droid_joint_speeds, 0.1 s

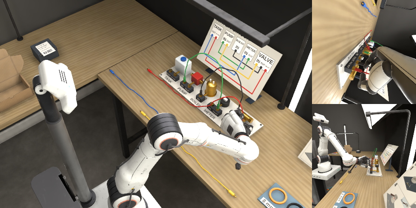R joints 20 22 112 -73 -76 -3, 711 7 86, 88 20 -42, -22 97 -1, 9, tips 25 45 155, 25 89 156, 9 62 104, -14 58 93, -30 55 85. Torso joints 429. Base. Camera -172 -608 1373, 36 55 -75, 81 -58 -3

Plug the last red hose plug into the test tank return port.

[0.17, -0.54, 0.50, 0.05, -0.07, 0.01, 0.93, 0.000, 0.000, 0.000, 0.000, 0.000, 0.000, 0.000, 0.000, 0.000, 0.000, 0.000, 0.000, 0.000, 0.000, 0.000, 0.000, 0.000, 0.000, 0.00]
